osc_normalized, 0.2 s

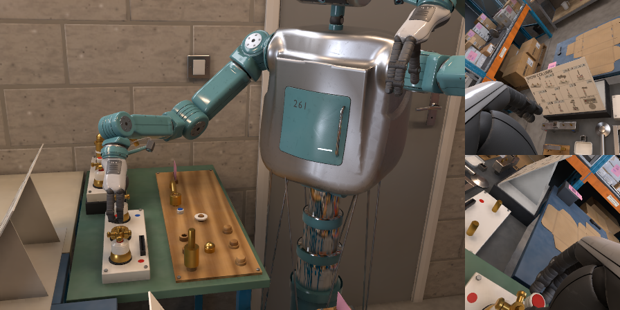R 593 -262 146, 0 0 -100, 77 64 0, 15, tips 15 31 124, 21 61 125, 4 61 125. L 401 319 530, 0 0 -100, -100 0 0, 96, tips 15 12 123, 21 -106 124, 4 -106 125. Base. Camera 1289 598 696, -75 -56 -34, -61 79 3

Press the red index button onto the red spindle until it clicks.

[0.002, 0.004, -0.003, 0.000, 0.000, 0.000, 0.99, 0.000, 0.000, 0.000, 0.000, 0.000, 0.000, 0.000, 0.000, 0.000, 0.000, 0.000, 0.000, 0.000, 0.000, 0.000, -1.00, 0.000, 0.000, 0.000, 0.000, 0.000, 0.000, 0.000, 0.000, 0.000, 0.000, 0.000, 0.000]
